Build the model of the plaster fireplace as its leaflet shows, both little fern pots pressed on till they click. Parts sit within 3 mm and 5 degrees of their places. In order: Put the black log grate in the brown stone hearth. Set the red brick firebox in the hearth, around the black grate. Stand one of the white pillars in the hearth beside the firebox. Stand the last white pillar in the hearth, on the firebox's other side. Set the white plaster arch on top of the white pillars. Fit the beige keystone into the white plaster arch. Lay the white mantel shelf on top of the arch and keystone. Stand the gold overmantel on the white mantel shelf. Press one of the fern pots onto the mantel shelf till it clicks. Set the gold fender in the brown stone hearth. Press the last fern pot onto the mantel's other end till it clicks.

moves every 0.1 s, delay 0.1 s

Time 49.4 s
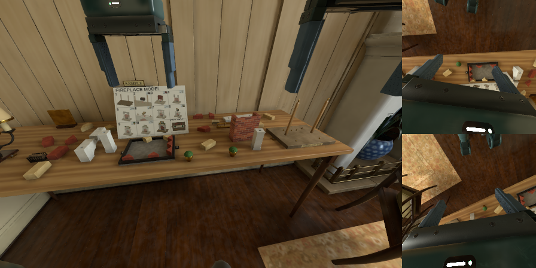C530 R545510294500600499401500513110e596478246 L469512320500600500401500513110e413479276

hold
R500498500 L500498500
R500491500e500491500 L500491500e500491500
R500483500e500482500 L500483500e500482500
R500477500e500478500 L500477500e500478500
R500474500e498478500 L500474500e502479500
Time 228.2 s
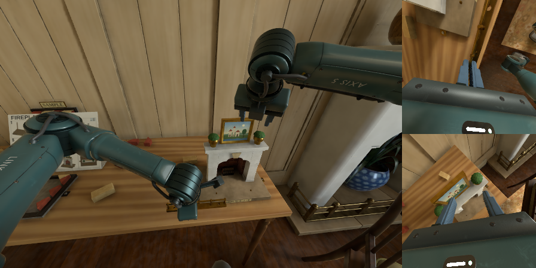C530 R540544343523580556591502459060e596512285 L492605316496593536508537407005e420537315

L556500526
L552502535
L549506541
L542513541
L532518535501500499500
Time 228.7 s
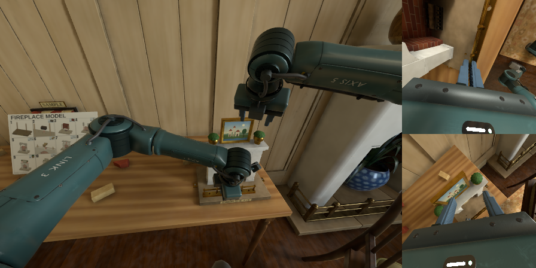C530 R540544343524579556591502459060e596512285 L518606330495593535508535407005e448540318

L518519523
L507515512
L501508505
L499502501500500500500
hold
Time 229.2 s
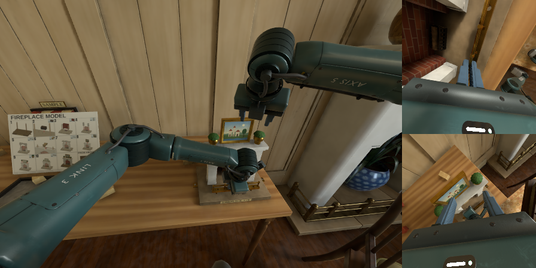C530 R540544343524579556591502459060e596512285 L528614340496593536509536407005e457546316

hold
L500500501
L499502501
L498504501
L498505501
L499505501
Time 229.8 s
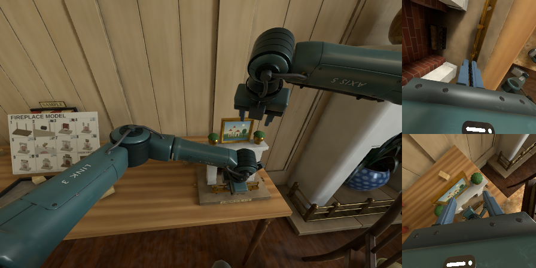C530 R540544343524579556591502459060e596512285 L527615340496593536509536407005e457546317

L499505501
L499505500
L500505500
L500505500
L500506500
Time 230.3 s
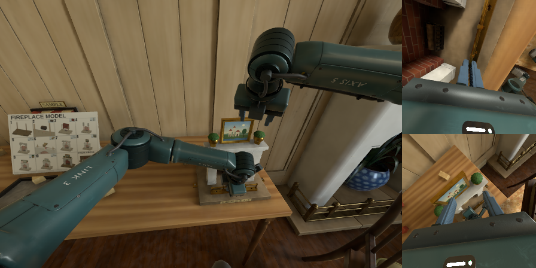C530 R540544343524579556591502459060e596512285 L527618341496593536509536407005e457548316

L500506500
L500503500
hold
hold
L500500500
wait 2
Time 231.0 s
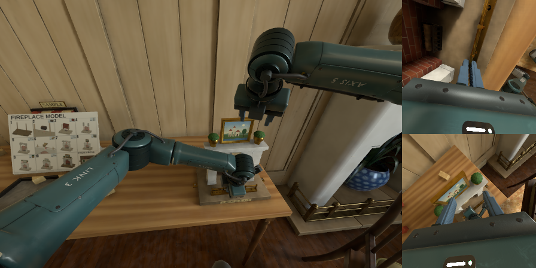C530 R540544343524579556591502459060e596512285 L527620341496593536509536407005e457549316

hold
L500500500500500500519
hold
hold
hold
L500499500
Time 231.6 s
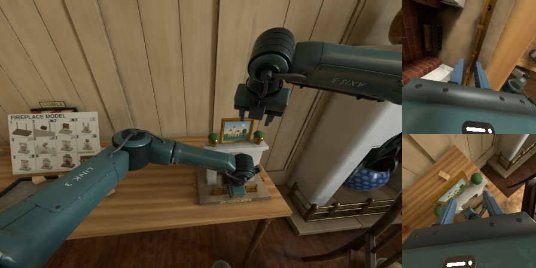C530 R540544343524579556591502459060e596512285 L527620341496593536509536407024e457549316

L500492497
L501483492500500500540
L501471485500500500540
L501466477500500500540
L503474467500500500536
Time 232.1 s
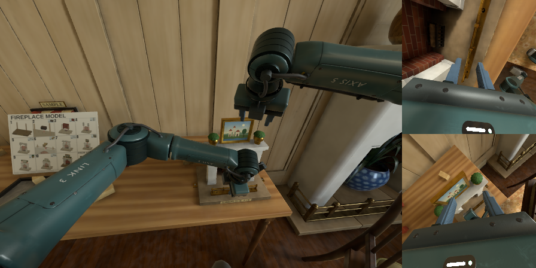C530 R540544343524579556591502459060e596512285 L527613337496593536509536407034e456545317

L505488458
L511497450
L516499448
L515498460
L510497476
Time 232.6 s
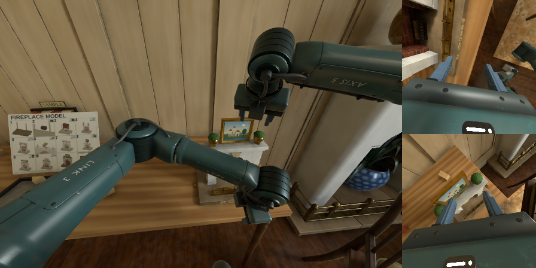C530 R540544343524579556591502459060e596512285 L532605312496593536509536407070e463541315

L505498490
hold
hold
hold
L500500500
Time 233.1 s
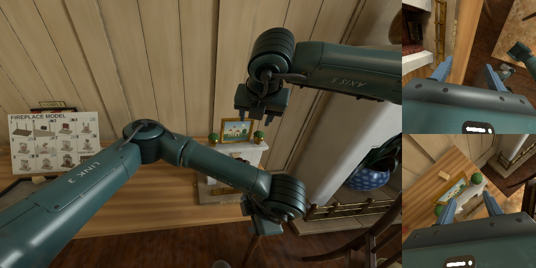C530 R540544343524579556591502459060e596512285 L534604308496593536509536407070e467541314

hold
hold
hold
hold
hold
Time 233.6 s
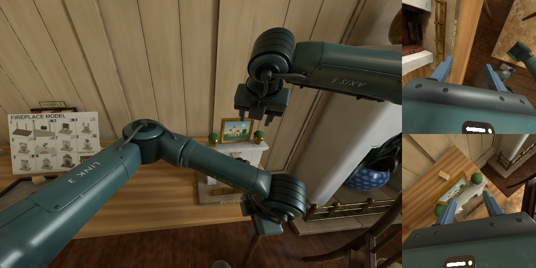C530 R540544343524579556591502459060e596512285 L534604308496593536509536407070e467541314

done
